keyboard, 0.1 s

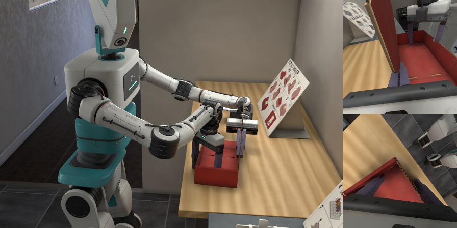R 134 814 1396, -4 100 -2, -61 -1 79, 109. L 280 794 1502, -17 49 -86, -98 0 20, 3. Base. Camera 830, 0 38 92, 100 -1 0

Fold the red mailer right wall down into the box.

R> a2 r10 w1 k1 l1 x1 L> x3
